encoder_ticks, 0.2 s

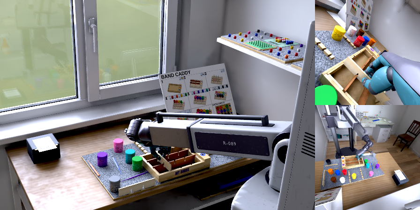R joints -6 74 160 -45 -85 108, 667 -75 70, -1 -15 -99, -5 -99 15, 0, tips 16 43 121, 23 59 122, 7 55 122, -8 29 64, -17 31 56. Torso joints 691. Base. Camera -386 1013 1000, 64 -65 -41, -70 -71 3
1979,2885,160,1534,1082,3279,0,16,43,121,23,59,122,7,55,122,-8,29,64,-17,31,56,691,0,0,2048

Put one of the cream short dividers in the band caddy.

1979,2882,160,1534,1085,3281,0,15,57,114,22,51,120,6,46,117,-9,29,62,-17,31,57,691,0,0,2048
